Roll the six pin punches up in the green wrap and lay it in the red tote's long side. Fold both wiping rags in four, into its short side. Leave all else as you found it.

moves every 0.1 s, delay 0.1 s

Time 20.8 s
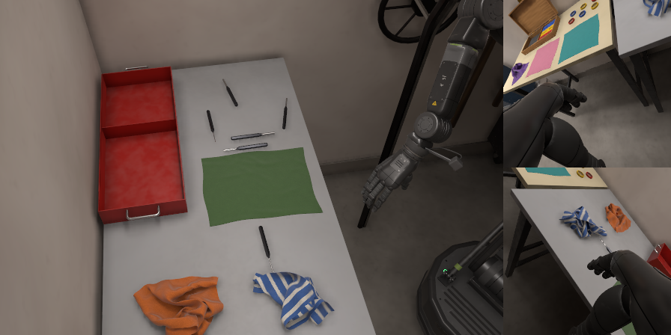C552 R592769434500600500417500444096t515488623i521606624m504606625r487607622l472604602e641669501 L652769347500600500583500556096t515512623i521394624m504394625r487393622l472396602e740705321

hold
B503498499
B508495495
B516490491
B523486487
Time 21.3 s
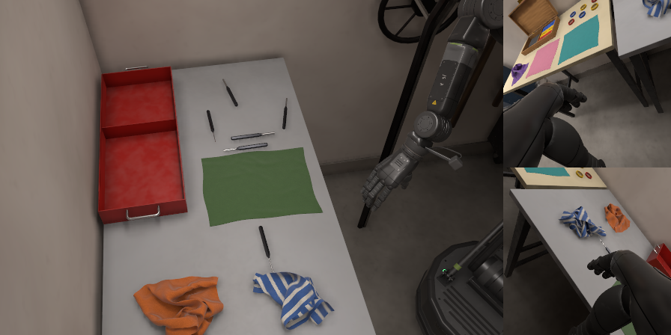C552 R591768435500600500417500444096t515488623i521606624m504606625r487607622l472604602e638669502 L649768348500600500583500556096t515512623i521394624m504394625r487393622l472396602e734705321

B530481484
B536477480
B543473476
B548470473
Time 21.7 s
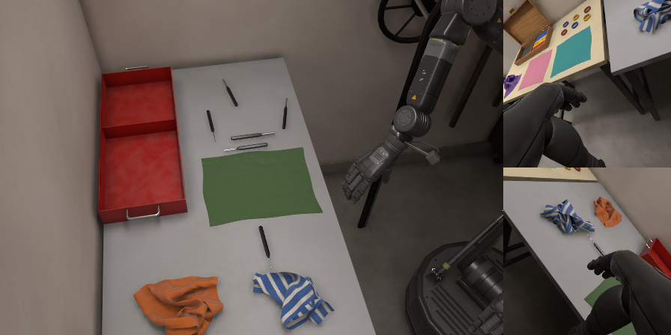C552 R575769442500600500414500449096t515488623i521606624m504606625r487607622l472604602e624669507 L629769352500600500586500551096t515512623i521394624m504394625r487393622l472396602e710705321

B552467471
L499499501 B556464469
B558462467
B561460465
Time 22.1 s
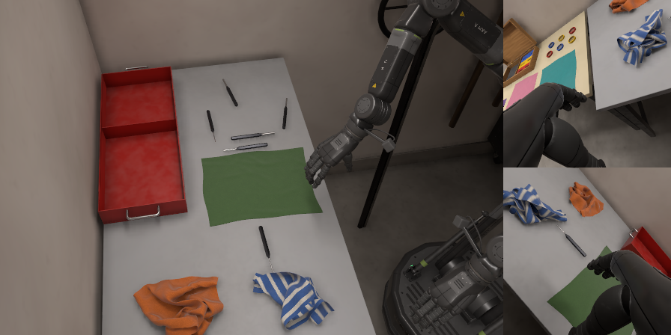C552 R549769457500600500410500456096t515488623i521606624m504606625r487607622l472604602e603669518 L595769362500600500590500544096t515512623i521394624m504394625r487393622l472396602e672705324

B561461466
B563460465
B561460466
B561460466
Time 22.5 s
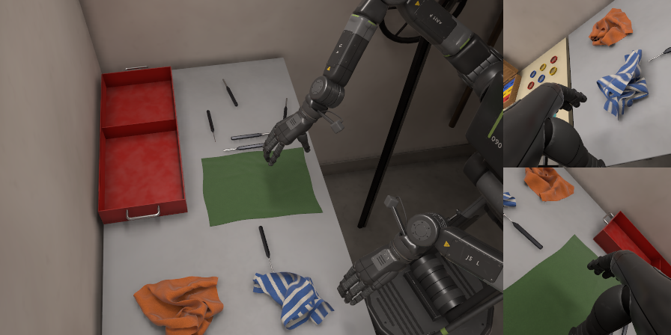C552 R520769476500600500406500466096t515488623i521606624m504606625r487607622l472604602e580669531 L556769378500600500594500534096t515512623i521394624m504394625r487393622l472396602e630704332

B557463468
B554465469
B550468472
B547470474
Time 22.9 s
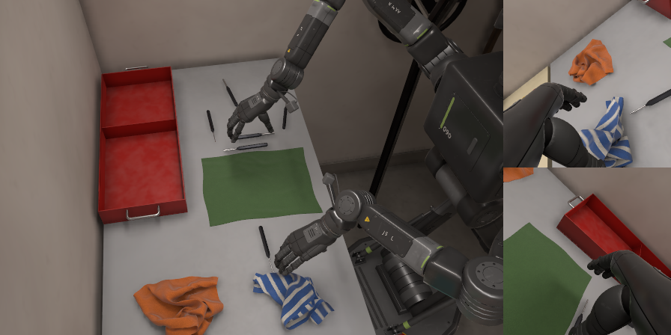C552 R496769497500600500403500474096t515488623i521606624m504606625r487607622l472604602e562669546 L523769395501600500597499526096t515512623i521394624m504394625r487393622l472396602e593704342

B541475477
B535478480
B528482484
B522486488
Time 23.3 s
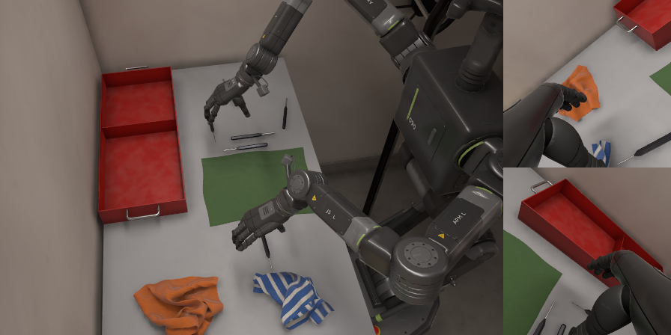C552 R480769512500600500402500481096t515488623i521606624m504606625r487607622l472604602e550669556 L500769409501600500598499519096t515512623i521394624m504394625r487393622l472396602e569704351

B515491492
hold
hold
hold
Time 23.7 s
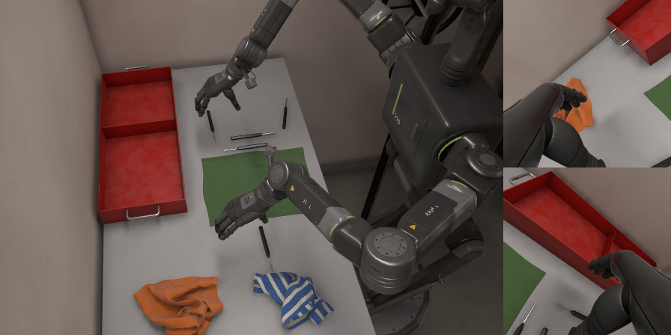C552 R475769517500600500402500483096t515488623i521606624m504606625r487607622l472604602e547669559 L494769414501600500598499517096t515512623i521394624m504394625r487393622l472396602e564704353

hold
hold
hold
hold
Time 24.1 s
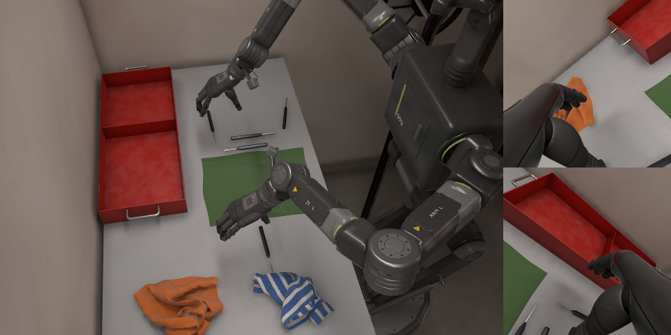C552 R476769517500600500402500482096t515488623i521606624m504606625r487607622l472604602e547669558 L494769413500600500598500517096t515512623i521394624m504394625r487393622l472396602e563705353

hold
hold
hold
hold
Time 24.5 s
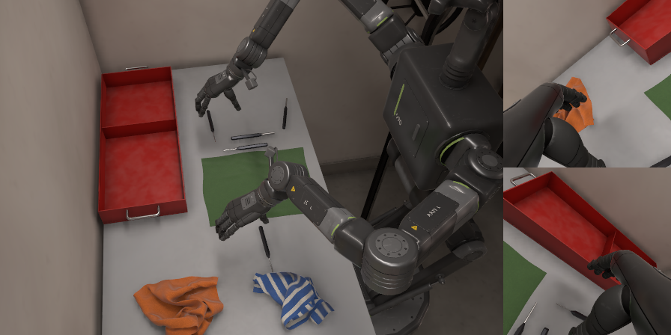C552 R476769517500600500402500482096t515488623i521606624m504606625r487607622l472604602e547669558 L494769413500600500598500517096t515512623i521394624m504394625r487393622l472396602e563704353

hold
Ri499500500m500490500r500497501
Ri497500500m500466493r500476499l501488505
Ri495500500m501445471r501442481l505457504
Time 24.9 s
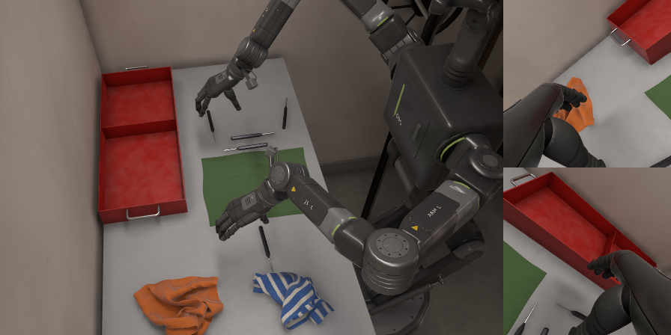C552 R476769517500600500402500482096t515488623i521606624m504600625r487605622l472604602e547669558 L494769413500600500598500517096t515512623i521394624m504394625r487393622l472396602e563704353

Ri495500500m502450457r502440455l507437481
Rm502472461r502461451l505449456
Rm501492479r501488467l503477458
Rm501498492r501499488
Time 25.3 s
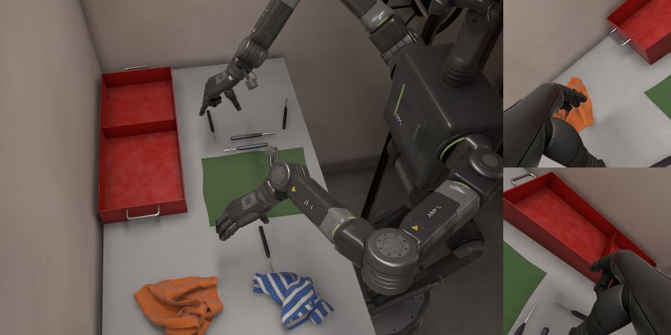C552 R476769517500600500402500483071t515488623i515605624m506544582r489540576l478537576e547669558 L494769413500600500598500517096t515512623i521394624m504394625r487393622l472396602e563704353

Rm500500495r501500497l500502493
Rr501500498l500501496
Rr500501496l500501496
R501498501
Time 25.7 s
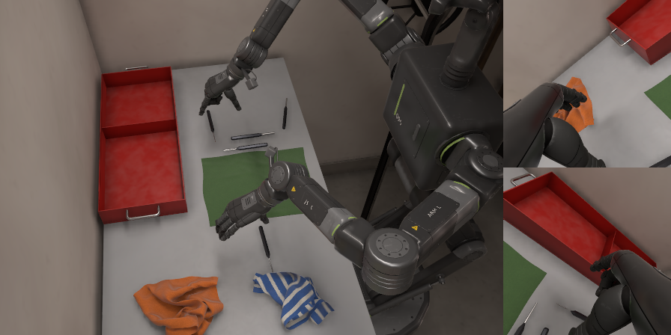C552 R476769517500600500402500483072t515488623i515605624m506544575r490539570l478539561e547669558 L494769413500600500598500517096t515512623i521394624m504394625r487393622l472396602e563704353

R501496504500499501500
R500492510500499502500r500500499
R499489516500498503500e511500515
R498485521500497504500e515501520
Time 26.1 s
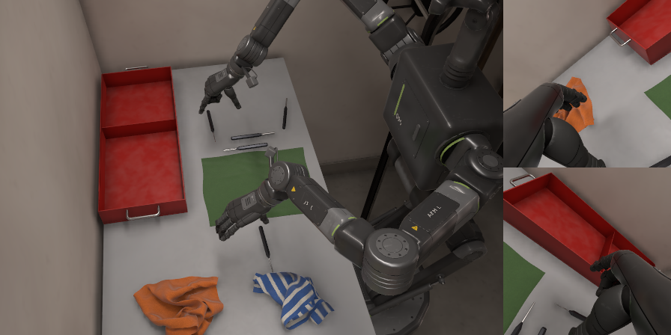C552 R475767520498600500402498481072t515488623i515605624m506544575r490540566l478539559e550669561 L494769413500600500598500517096t515512623i521394624m504394625r487393622l472396602e563704353

R499484525499496505500e518503524
R500481529499496506500e523503527
R501481531499495507500e526506530
R502481531499494509500e529511533
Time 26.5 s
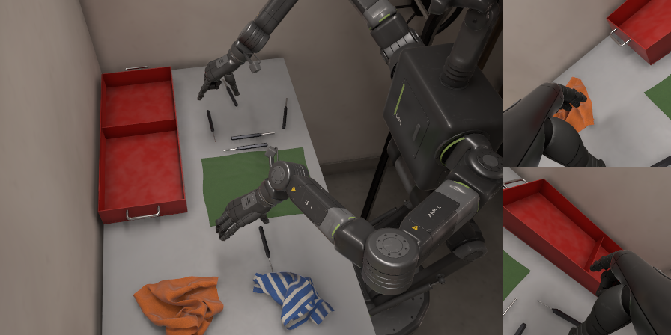C552 R475761530491600499403491476072t515488623i515605624m506544575r490540566l479539559e559670572 L494769413500600500598500517096t515512623i521394624m504394625r487393622l472396602e563705353

R503482531499493511500e532516535
R504484530498492513500e534523536
R505486526498491514500e534529534
R505488520498490515500e532536532
